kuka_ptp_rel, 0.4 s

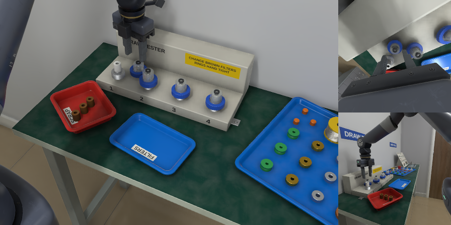R joints -7 60 56 0 64 -168, 646 70 106, 0 0 -100, -10 -99 0, 44. Torso joints 537. Base. Camera -19 -460 722, 60 37 -71, 53 -85 0

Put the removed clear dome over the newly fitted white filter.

PTP_REL {A1 0.27, A2 0.56, A3 -0.57, A4 -0.26, A5 -0.17, A6 0.16}
